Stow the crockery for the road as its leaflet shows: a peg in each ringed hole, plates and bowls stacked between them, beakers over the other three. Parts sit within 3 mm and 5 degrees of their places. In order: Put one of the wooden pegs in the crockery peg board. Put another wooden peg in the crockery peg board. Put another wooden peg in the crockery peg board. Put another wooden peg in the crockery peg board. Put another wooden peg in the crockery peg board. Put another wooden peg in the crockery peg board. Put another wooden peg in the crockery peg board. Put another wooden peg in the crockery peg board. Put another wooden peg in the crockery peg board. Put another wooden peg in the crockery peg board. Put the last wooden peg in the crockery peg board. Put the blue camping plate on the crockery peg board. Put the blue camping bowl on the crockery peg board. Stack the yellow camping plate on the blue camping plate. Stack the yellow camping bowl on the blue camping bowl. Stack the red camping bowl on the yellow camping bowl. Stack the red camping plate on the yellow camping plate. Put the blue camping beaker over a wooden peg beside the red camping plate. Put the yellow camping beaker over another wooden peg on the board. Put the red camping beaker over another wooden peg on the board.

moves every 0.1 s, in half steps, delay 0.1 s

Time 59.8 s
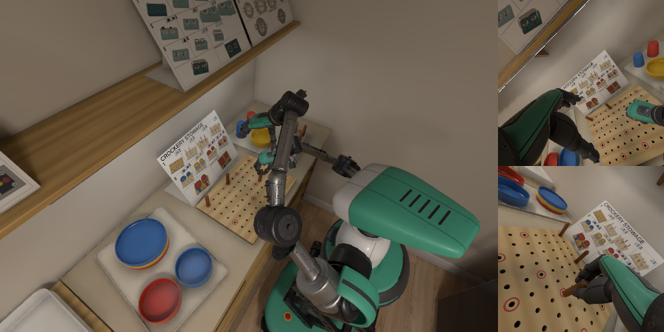C549 R524723428486599501401486502009t515537626i521561626m502560626r490540566l479539560e627721440 L517644403500600500583500445096t515512623i521394624m504394625r487393622l472396602e523636315

R443496402500512502500
R443498402501512502500
R445498402502510500500
R445496402500510500500
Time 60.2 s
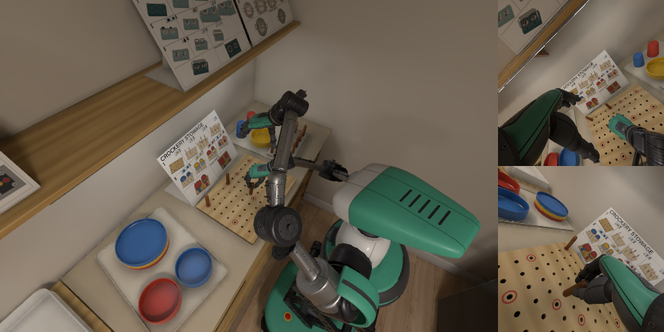C549 R512723407485599502402485512009t515537626i521561626m502560626r490540566l479539560e608724434 L517644403500600500583500445096t515512623i521394624m504394625r487393622l472396602e523636316

R445496402500512500500
R445498402502512500500
R448502407501512502500
R463526431500508502500
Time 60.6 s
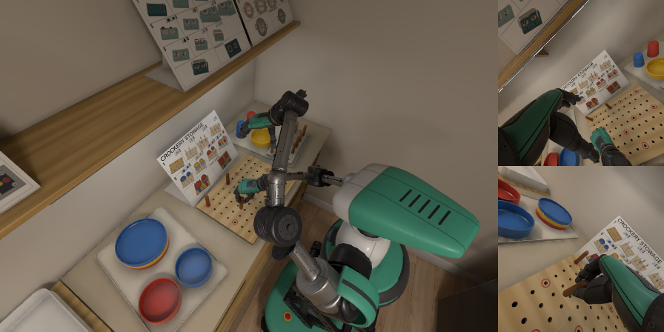C549 R501722387486599503403485520009t515537626i521561626m502560626r490540566l479539560e589723423 L517644403500600500583500445096t515512623i521394624m504394625r487393622l472396602e523636316

R479546460
R491538486
hold
R502500500
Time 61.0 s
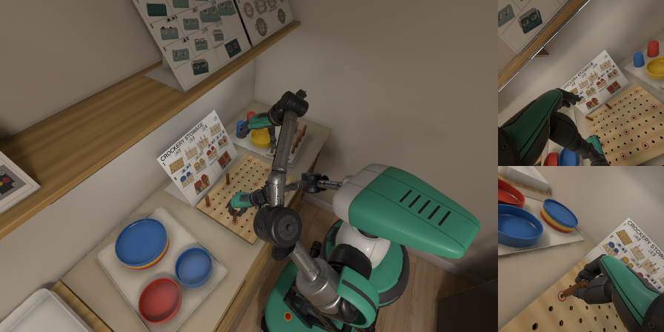C549 R495729377485599504404485523009t515537626i521561626m502560626r490540566l479539560e584725417 L517644403500600500583500445096t515512623i521394624m504394625r487393622l472396602e523636315

hold
hold
R496500501499500494500e491484504
R494500501499500487500e483474504
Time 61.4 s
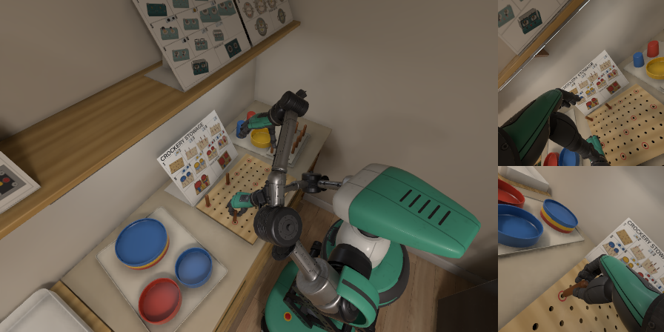C549 R495729377485599504404484523009t515537626i521561626m502560626r490540566l479539560e584725417 L517644403500600500583500445096t515512623i521394624m504394625r487393622l472396602e523636315

R496502501498500489500
R500508500e498488508
R502512500e504494509
R502514500
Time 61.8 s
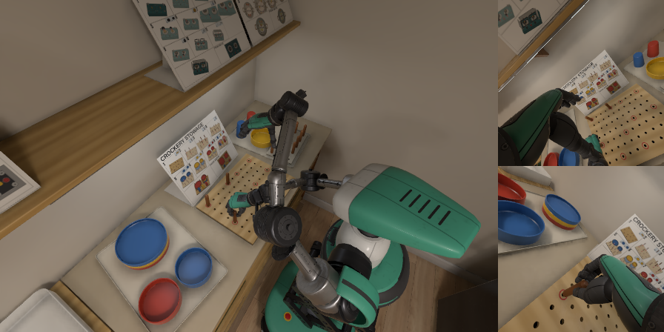C549 R494730377491600503403491523009t515537626i521561626m502560626r490540566l479539560e582721418 L517644403500600500583500445096t515512623i521394624m504394625r487393622l472396602e523636315

R500516500
R500514500
hold
R500502500
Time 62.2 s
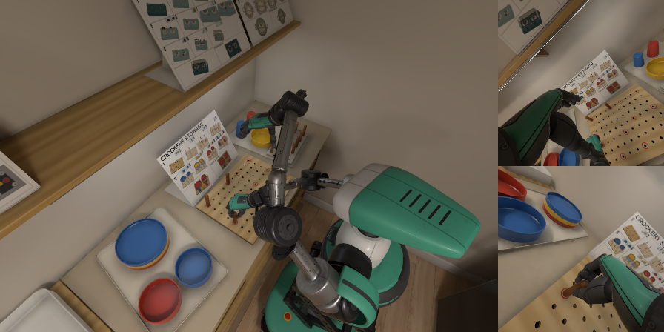C549 R494733377491600503403491523009t515537626i521561626m502560626r490540566l479539560e583722418 L517644403500600500583500445096t515512623i521394624m504394625r487393622l472396602e523636315

hold
hold
R500500500t498504498i500496499m501493497
Rt499501499i500499499m500498499
R500498500t500499500i500501500m500501500
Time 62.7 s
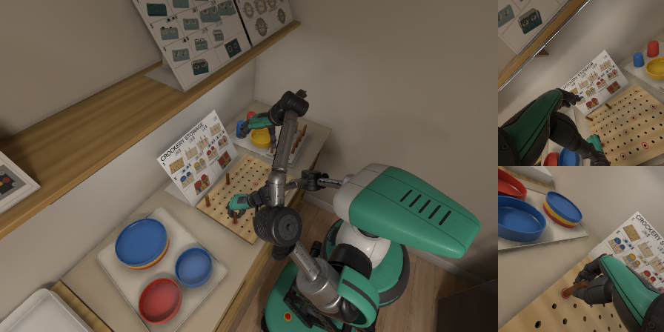C549 R494733377491600503403491523010t515536626i521561626m501560625r490540566l479539560e583722418 L517644403500600500583500445096t515512623i521394624m504394625r487393622l472396602e523636315

Ri500502500m500502500
Rt500499500i499503500m500502500
R500492500t500499500i499503500m500503500
R501458502t500494499i500506500m500506500
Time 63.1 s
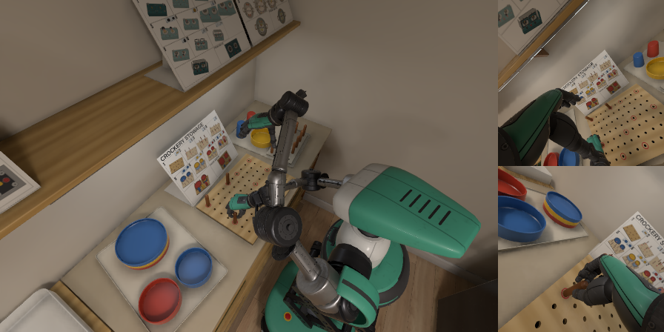C549 R494733377491600503403491523014t515534626i521563626m501562626r490540566l479539560e583722418 L517644403500600500583500445096t515512623i521394624m504394625r487393622l472396602e523636315

R506426510t500489499i501509500m502511500e481448520
R519432540t500487499i502510500m502512500e504448542
R534456574t500491499i502505499m503507500e536474554
R543482595t500496499i502500499m503501499
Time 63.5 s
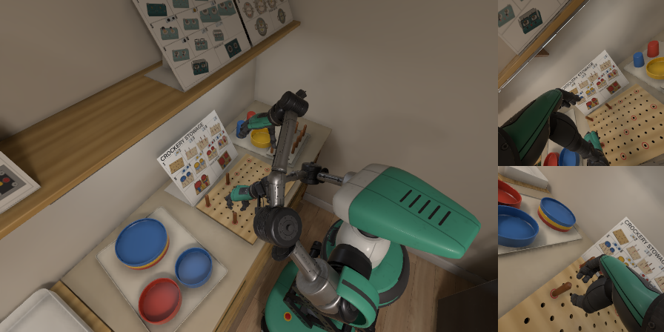C549 R497721382491600503403491523036t515523625i522573626m503574626r490540566l479539560e582715423 L517644403500600500583500445096t515512623i521394624m504394625r487393622l472396602e523636315

R547494604m503497499
R547500604500500502500i501499500m502497500
R547500604
R547500602
